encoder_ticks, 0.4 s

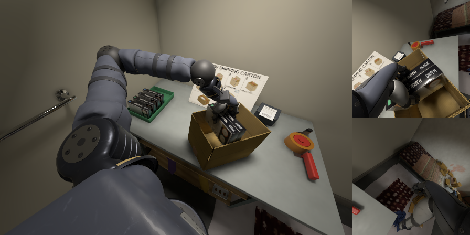R joints 99 51 -88 85 -114 103 -86, 597 -378 1060, -6 14 -99, 40 -90 -15, 90, tips 15 -6 124, 21 99 125, 4 99 125, -13 99 122, -28 100 105. L joints 105 66 -98 129 79 -57 43, 454 167 1030, -5 -12 -99, -89 46 -1, 54, tips 15 -15 124, 21 -84 126, 4 -84 125, -12 -83 121, -27 -85 109. Torso joints 679. Base. Head 48 48. Camera 103 59 1389, 45 50 -74, 74 -67 0
3173,2633,1050,3013,752,3222,1074,90,15,-6,124,21,99,125,4,99,125,-13,99,122,-28,100,105,3242,2797,928,3516,2950,1405,2542,54,15,-15,124,21,-84,126,4,-84,125,-12,-83,121,-27,-85,109,679,0,0,2048,2595,2593

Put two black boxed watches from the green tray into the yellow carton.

3177,2633,1051,3011,754,3225,1071,90,15,-5,124,21,99,125,4,99,125,-12,100,122,-28,100,105,3135,2745,846,3515,2747,1448,2636,39,16,-34,121,20,-75,125,4,-77,123,-12,-82,121,-27,-85,109,676,0,0,2048,2594,2593
